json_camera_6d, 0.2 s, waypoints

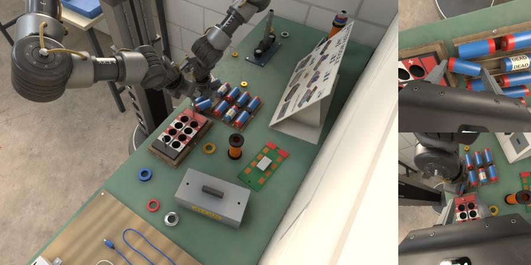R -28 -143 952, 37 9 93, 81 46 -37, 46. L 17 -121 1144, 4 57 82, 87 -42 25, 78. Base. Camera 1708, -4 -57 -82
{"right": {"position": [-0.028, -0.143, 0.952], "rotation": [0.460, -0.883, -0.093, 0.809, 0.460, -0.367], "gripper": 0.046}, "left": {"position": [0.017, -0.121, 1.144], "rotation": [-0.488, -0.705, 0.515, 0.872, -0.419, 0.253], "gripper": 0.078}, "base": [0.000, 0.000, 0.000]}

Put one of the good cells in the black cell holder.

{"right": {"position": [-0.028, -0.143, 0.952], "rotation": [0.460, -0.883, -0.093, 0.809, 0.459, -0.367], "gripper": 0.046}, "left": {"position": [0.017, -0.119, 1.148], "rotation": [-0.488, -0.705, 0.515, 0.872, -0.419, 0.252], "gripper": 0.078}, "base": [0.000, 0.000, -0.001]}
